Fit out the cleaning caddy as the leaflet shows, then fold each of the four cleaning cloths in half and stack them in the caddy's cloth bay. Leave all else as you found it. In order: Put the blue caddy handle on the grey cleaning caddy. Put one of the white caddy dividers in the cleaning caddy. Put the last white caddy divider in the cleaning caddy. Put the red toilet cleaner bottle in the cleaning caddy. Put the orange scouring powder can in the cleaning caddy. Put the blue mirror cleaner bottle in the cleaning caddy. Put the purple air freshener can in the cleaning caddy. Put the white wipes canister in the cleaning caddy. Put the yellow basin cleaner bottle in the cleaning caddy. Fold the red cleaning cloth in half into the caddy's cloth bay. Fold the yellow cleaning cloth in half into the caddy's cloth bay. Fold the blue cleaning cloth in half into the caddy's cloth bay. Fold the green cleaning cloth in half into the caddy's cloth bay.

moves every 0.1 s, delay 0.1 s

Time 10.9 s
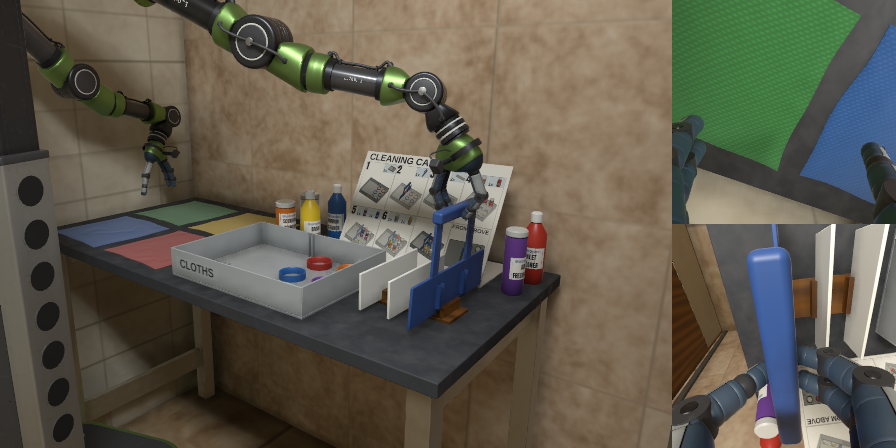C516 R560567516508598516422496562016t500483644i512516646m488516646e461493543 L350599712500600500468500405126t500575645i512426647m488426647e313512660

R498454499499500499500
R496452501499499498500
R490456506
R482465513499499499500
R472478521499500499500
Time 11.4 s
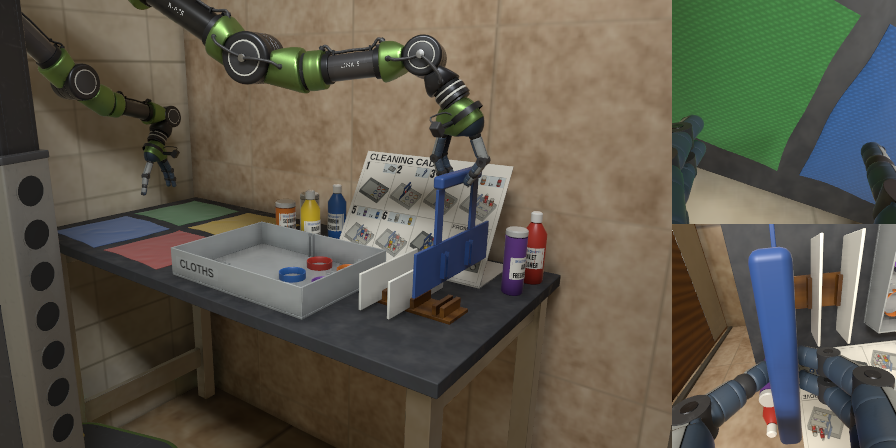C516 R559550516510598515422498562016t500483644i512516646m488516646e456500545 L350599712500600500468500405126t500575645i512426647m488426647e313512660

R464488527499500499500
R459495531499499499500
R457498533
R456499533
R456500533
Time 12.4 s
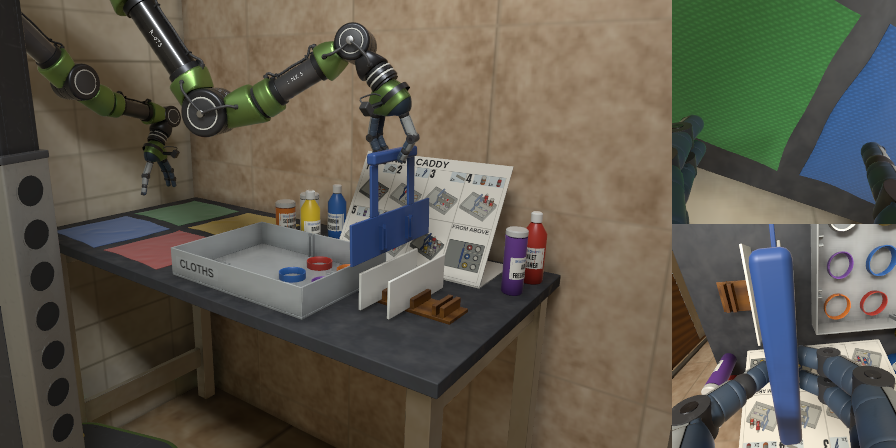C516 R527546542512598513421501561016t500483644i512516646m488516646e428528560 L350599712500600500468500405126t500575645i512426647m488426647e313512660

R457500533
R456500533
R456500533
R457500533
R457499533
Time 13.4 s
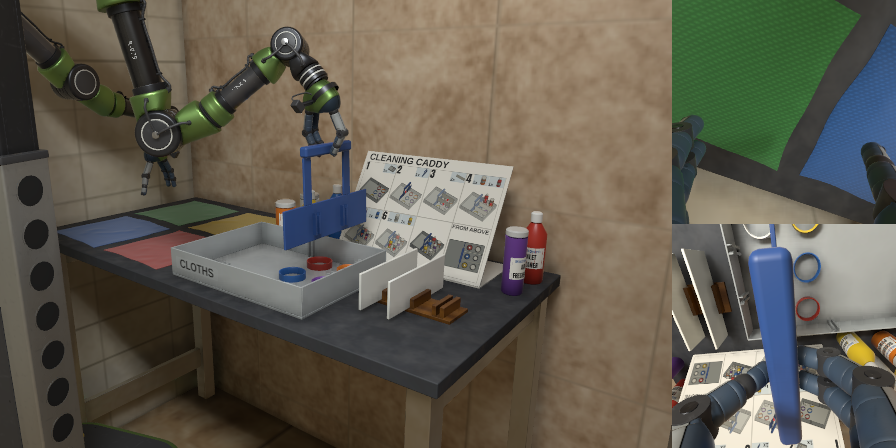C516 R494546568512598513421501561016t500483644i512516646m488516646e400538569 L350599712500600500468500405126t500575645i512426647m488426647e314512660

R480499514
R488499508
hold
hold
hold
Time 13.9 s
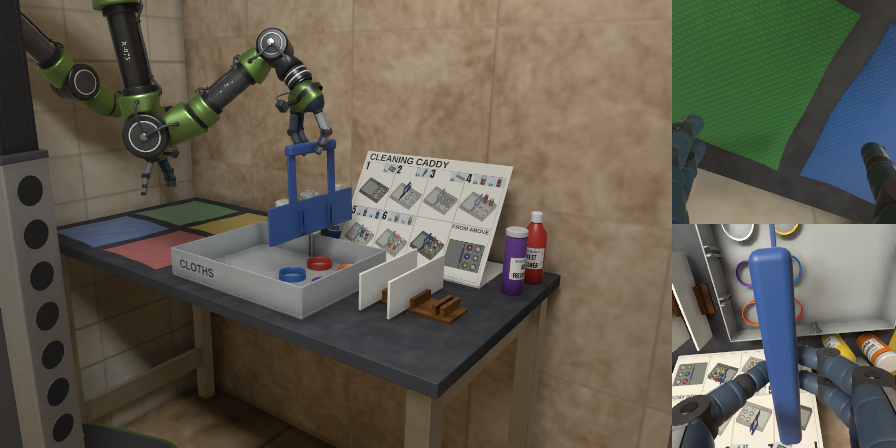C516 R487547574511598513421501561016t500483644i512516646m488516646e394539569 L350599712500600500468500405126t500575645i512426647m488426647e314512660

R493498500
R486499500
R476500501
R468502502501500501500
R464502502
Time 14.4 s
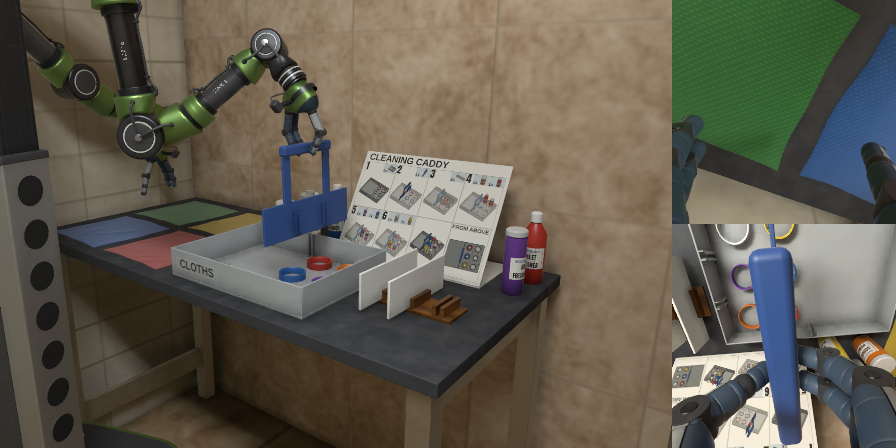C516 R482547574511598513421501561016t500483644i512516646m488516646e391539569 L350599712500600500468500405126t500575645i512426647m488426647e314512660

R462503502
R462502502
R463503502
R468504502
R474507501
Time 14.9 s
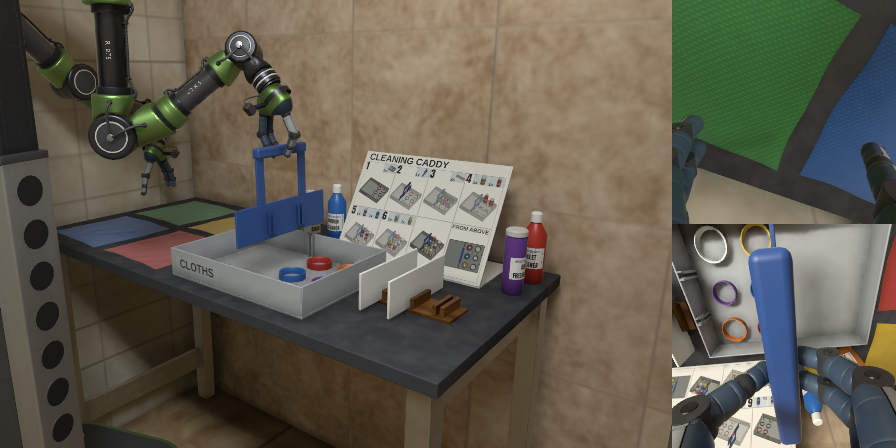C516 R466549576510598514421500561016t500483644i512516646m488516646e373539566 L350599712500600500468500405126t500575645i512426647m488426647e314512660

R483510500
R491513500
R496512500
R498510499
R499506499
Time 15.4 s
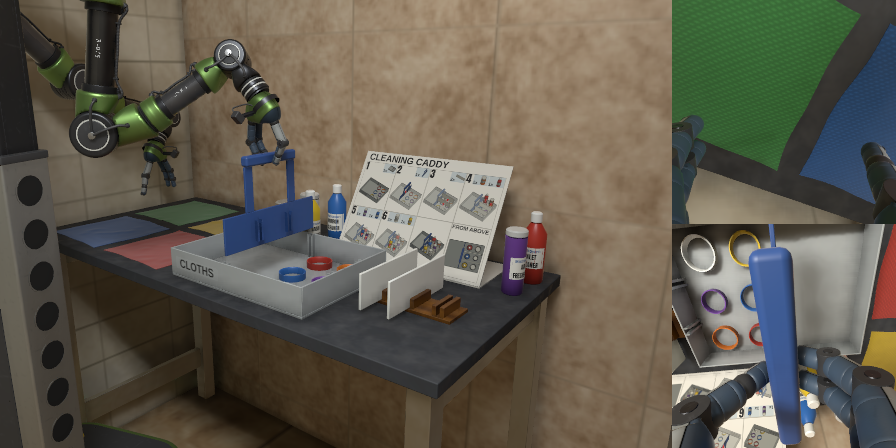C516 R462554576510598514420500561016t500483644i512516646m488516646e367538565 L350599712500600500468500405126t500575645i512426647m488426647e314512660

hold
hold
hold
hold
hold
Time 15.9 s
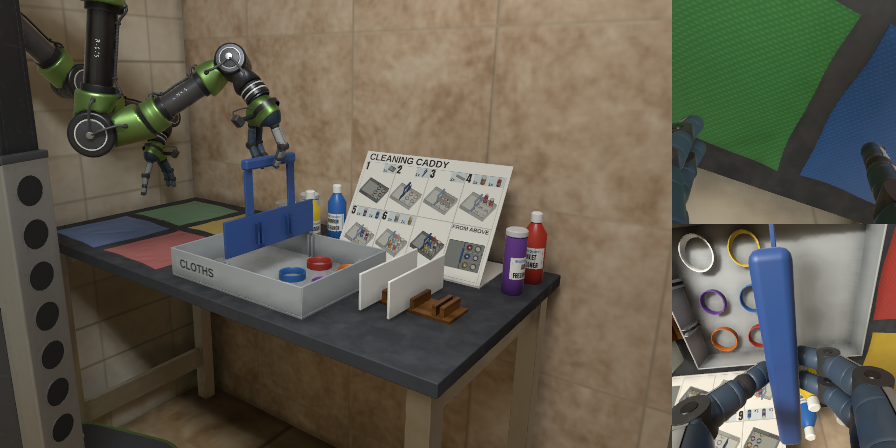C516 R462555576510598514420500561016t500483644i512516646m488516646e366538565 L350599712500600500468500405126t500575645i512426647m488426647e314512660

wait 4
R499500499
R499501498
R499502498
R499502499
R499502499
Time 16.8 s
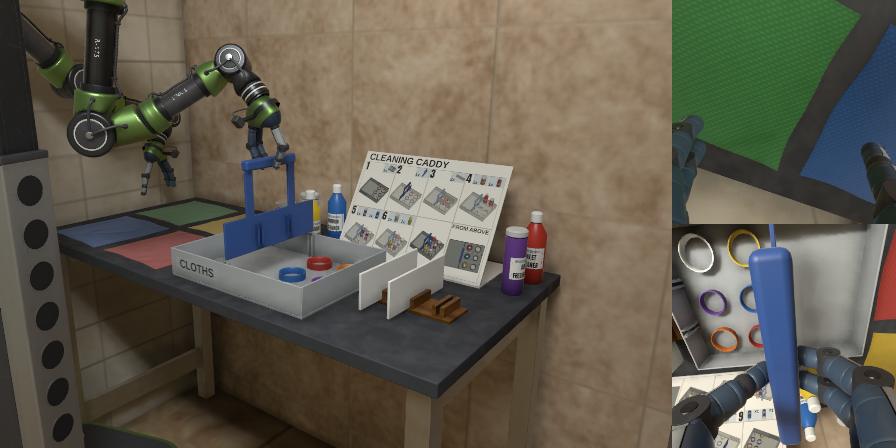C516 R462556576510598514421500561016t500483644i512516646m488516646e365538565 L350599712500600500468500405126t500575645i512426647m488426647e314512660

R499502499
R499502499
R499503499
R498504499
R498504499
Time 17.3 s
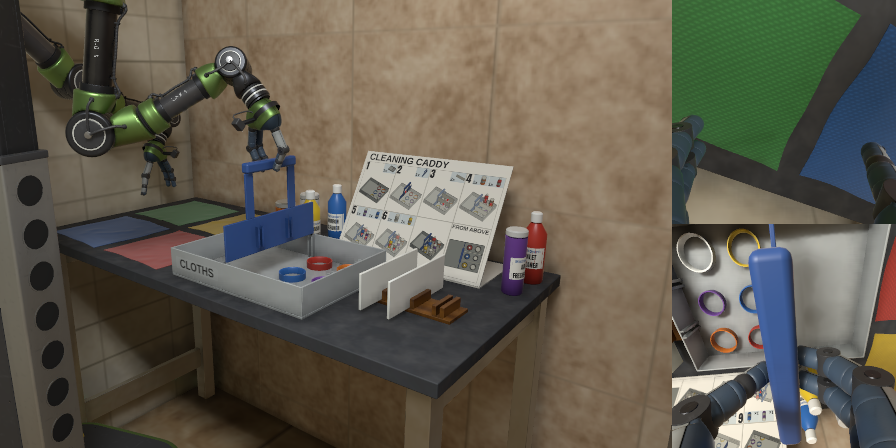C516 R462557576510598514420500561016t500483644i512516646m488516646e365537565 L350599712500600500468500405126t500575645i512426647m488426647e314512660

R498505499
R499505499
R499505499t500522490i500478490m500479490
R499505499
R499506499
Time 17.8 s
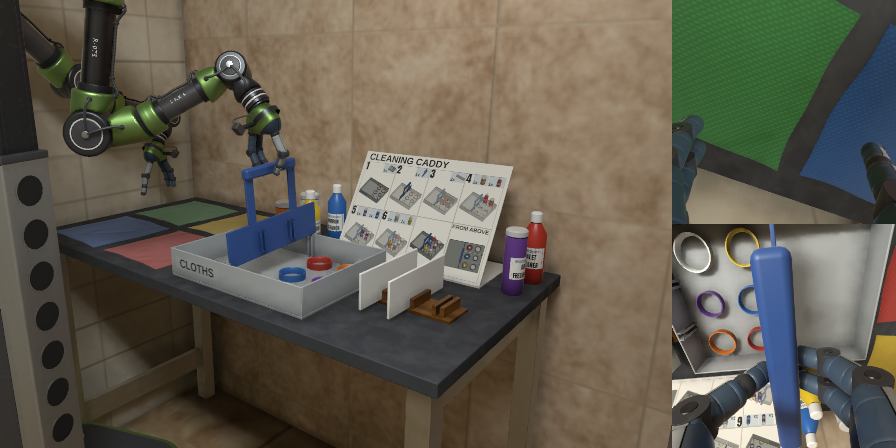C516 R462560576510598514420500561016t500483644i512516646m488516646e363537565 L350599712500600500468500405126t500575645i512426647m488426647e314512660

R499507500
R499507500
R499507500
R499507499
R499507499
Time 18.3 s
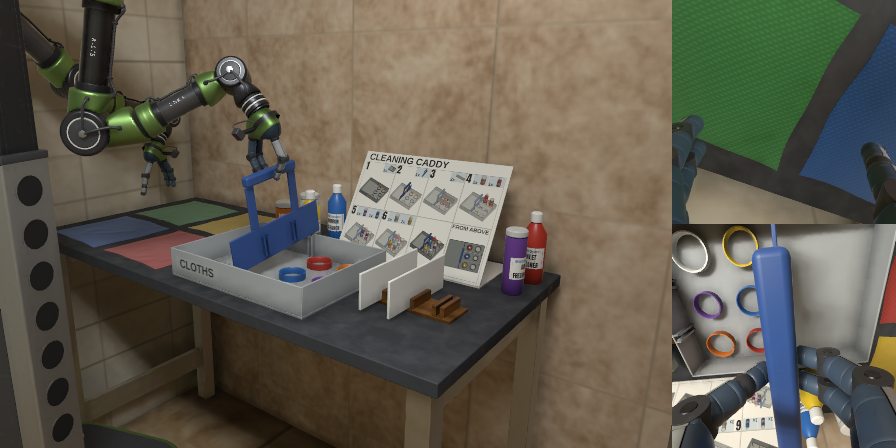C516 R462563576511598515421500561016t500483644i512516646m488516645e362537564 L350599712500600500468500405126t500575645i512426647m488426647e314512660

R499507499
R499507499
R499498499
R500496500
Rt500523490i500478489m500480492
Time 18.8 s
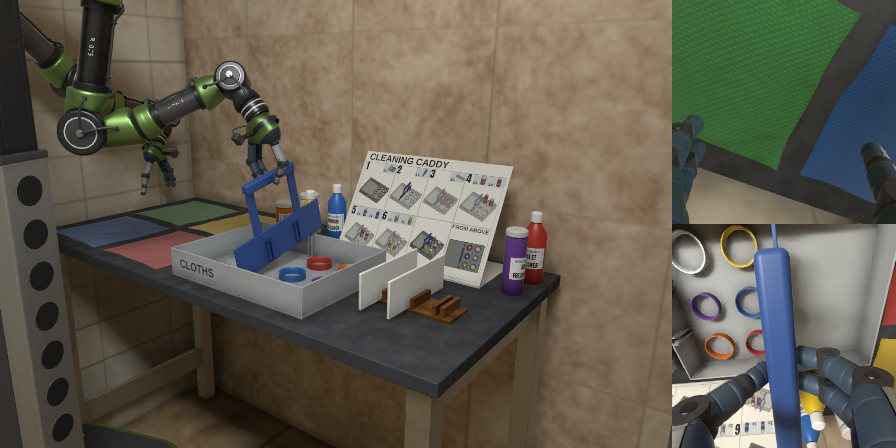C516 R462564576511598515420500561016t500483644i512516646m488515645e361537564 L350599712500600500468500405126t500575645i512426647m488426647e314512660

hold
hold
hold
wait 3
R499499499499500501500
hold
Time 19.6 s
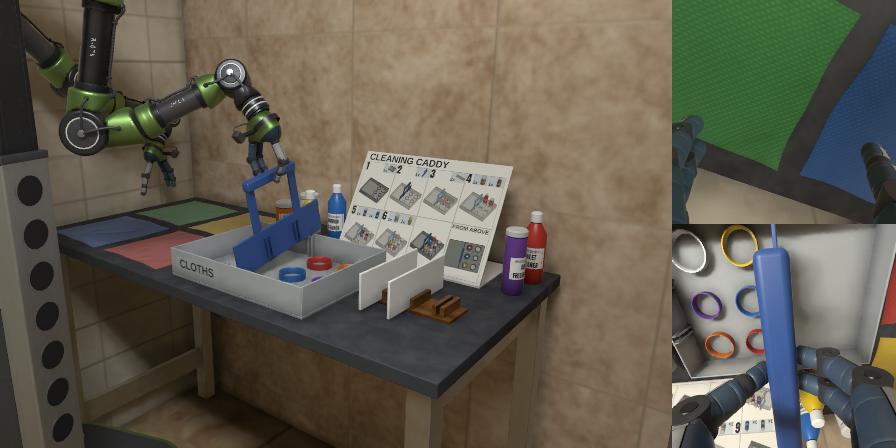C516 R462564576511598514421500561016t500483644i512516646m488515645e362537564 L350599712500600500468500405126t500575645i512426647m488426647e314512660

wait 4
R499500498
Rm500481493
hold
hold
R499496499
R499492500498500501500
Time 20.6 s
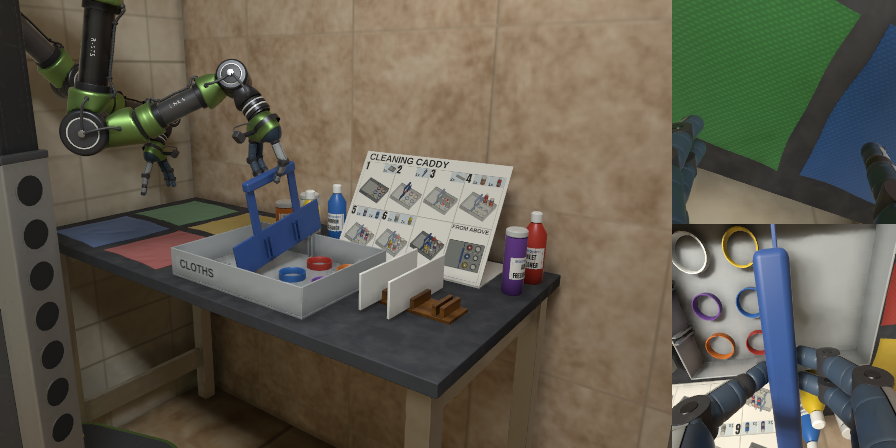C516 R462564576510598514421499561016t500483644i512516646m488516645e362537564 L350599712500600500468500405126t500575645i512426647m488426647e314512660

R499487500497500501500
R498484500496500501500
R498483500495500502500
R498484499495500503500
R498485499495500503500
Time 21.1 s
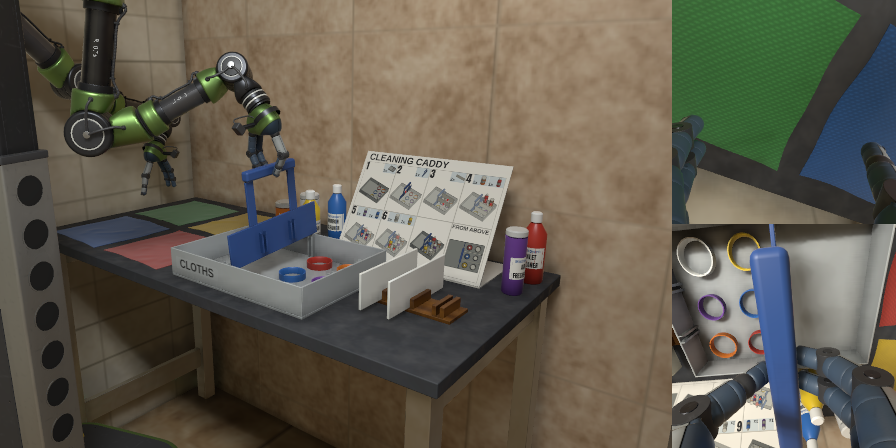C516 R462559576509599510421501561016t500483644i512516646m488516646e365537564 L350599712500600500468500405126t500575645i512426647m488426647e314512660

R499487498495500504500
R498490498495500504500
R499492498496500504500
R498494498496500503500
R499494498
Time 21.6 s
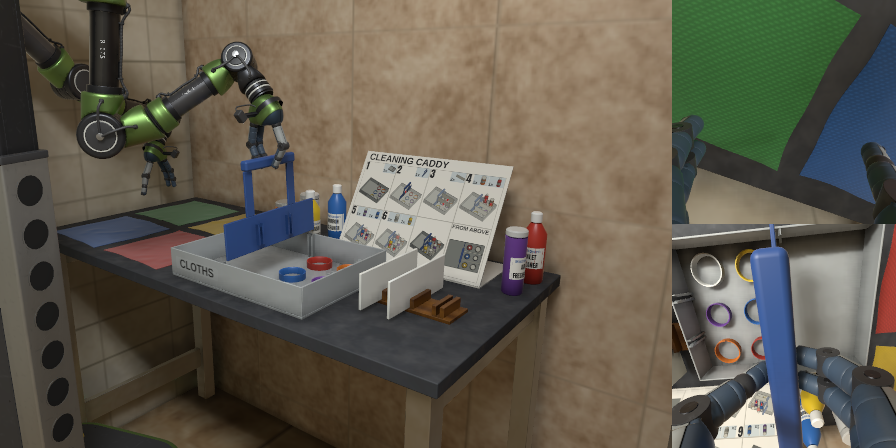C516 R462555575504600503420501561016t500483644i512515646m488516646e371538565 L350599712500600500468500405126t500575645i512426647m488426647e314512660

hold
hold
hold
hold
hold
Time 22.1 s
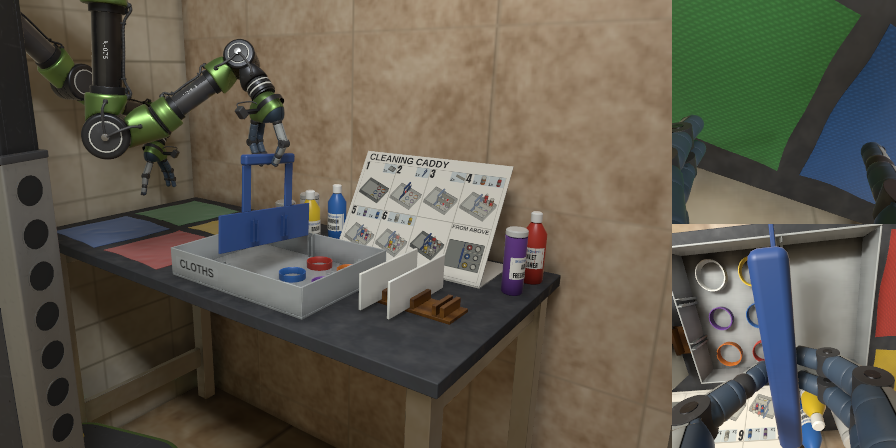C516 R462554575503600501420501561016t500483644i512515646m488516646e372539565 L350599712500600500468500405126t500575645i512426647m488426647e314512660

hold
hold
hold
hold
hold
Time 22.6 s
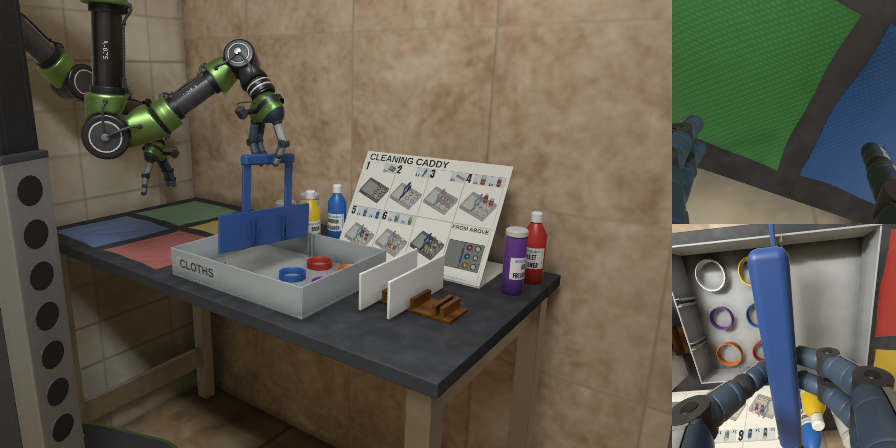C516 R462554575503600501420501561016t500483644i512515646m488516646e372539565 L350599712500600500468500405126t500575645i512426647m488426647e314512660

R499499500
R500499502501500499500
R502499504
R503499504502501499500
R503499504
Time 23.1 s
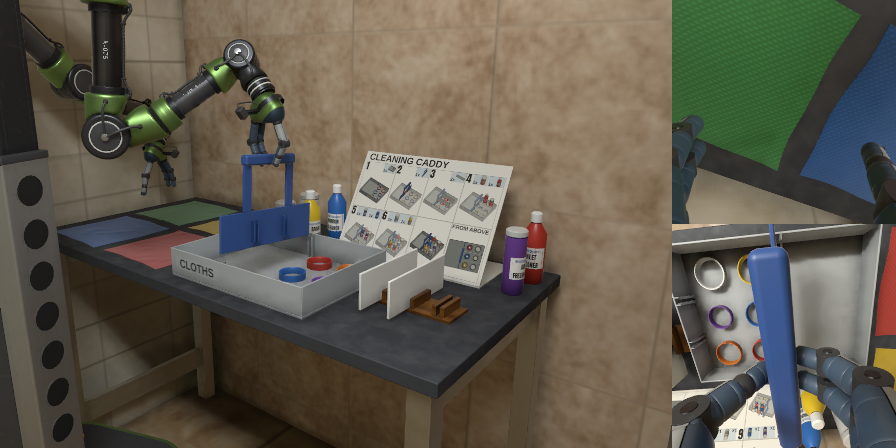C516 R462554576503600502420501561016t500483644i512515646m488516646e372539565 L350599712500600500468500405126t500575645i512426647m488426647e314512660

R502500503
R500502502
R500504501
R499505500
R499505500
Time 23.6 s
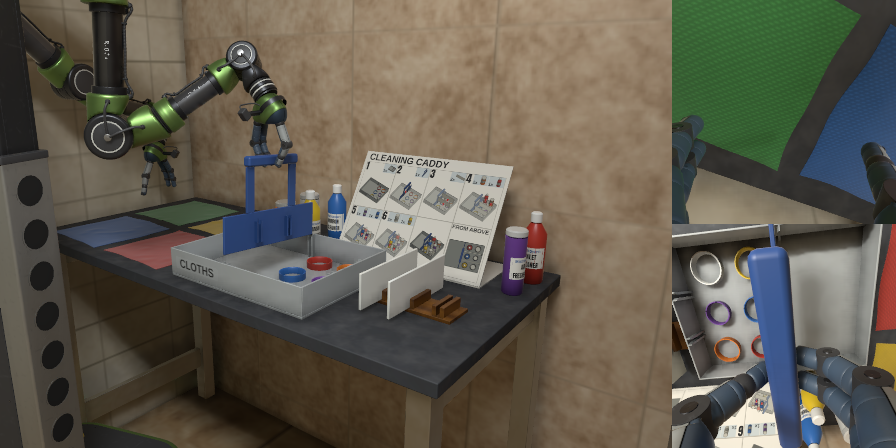C516 R463555577503600503421501561016t500483644i512515646m488516646e373539565 L350599712500600500468500405126t500575645i512426647m488426647e314512660

R500505500501500499500
R500505501
R500504501
R500503501
R500501501
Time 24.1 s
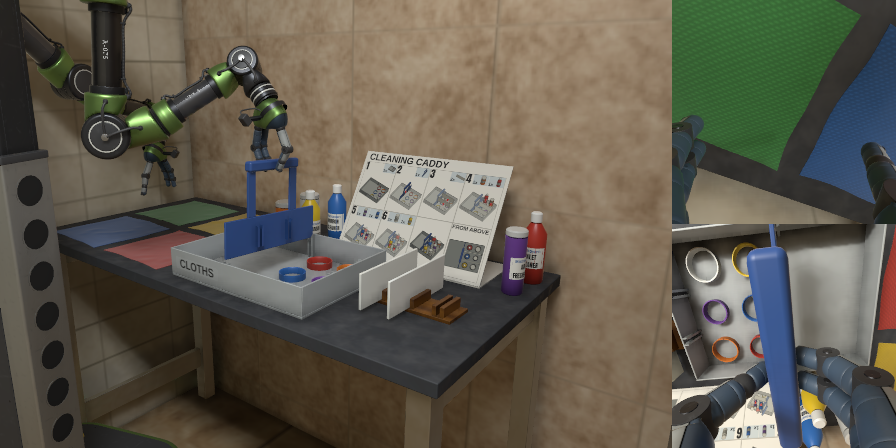C516 R464558578504600504421501561016t500483644i512515646m488516646e372539565 L350599712500600500468500405126t500575645i512426647m488426647e314512660

R500500500
hold
hold
R499499499
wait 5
R498500499
R498501499501500499500
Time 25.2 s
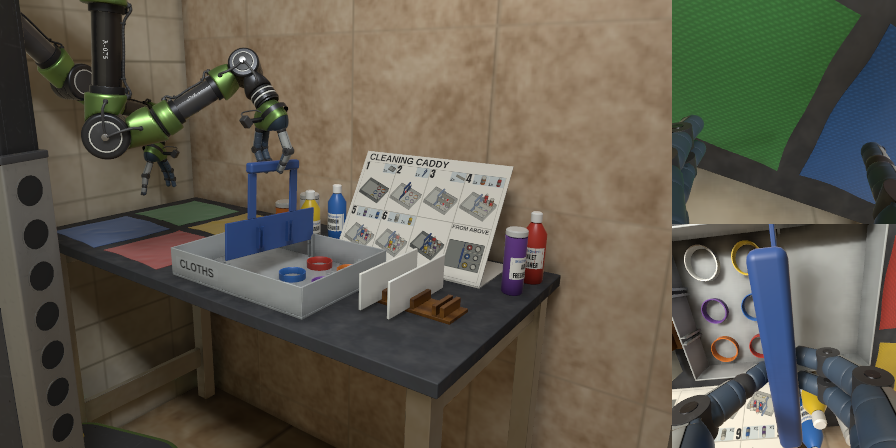C516 R464558578504600504421501561016t500483644i512515646m488516646e372539565 L350599712500600500468500405126t500575645i512426647m488426647e314512660

R498503499
R498503499
R498504498
R498504498501500499500
R498504498
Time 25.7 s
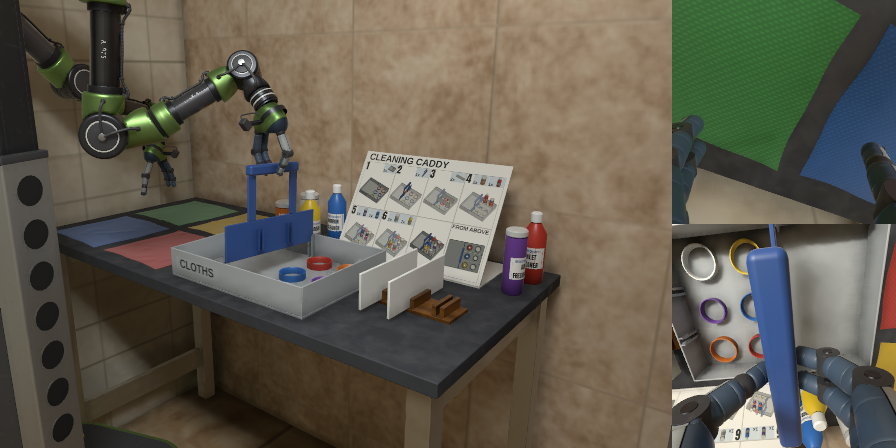C516 R464560578505600505421501561016t500483644i512515646m488516646e371538564 L350599712500600500468500405126t500575645i512426647m488426647e314512660

R498504498
R497504497501500499500
R497504497
R497504497502500499500
R497503497
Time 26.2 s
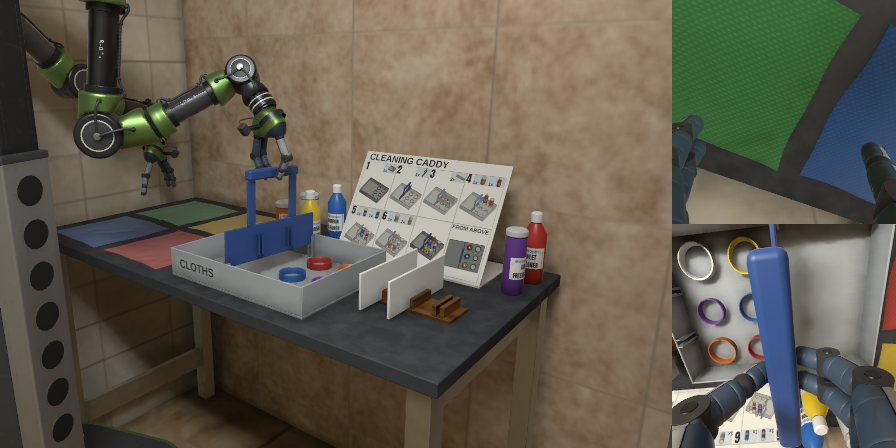C516 R463562577506600506421501561016t500483644i512515646m488516646e368538564 L350599712500600500468500405126t500575645i512426647m488426647e314512660

R497503497
R497503497501500499500
R497503497
R497502497
R498501498
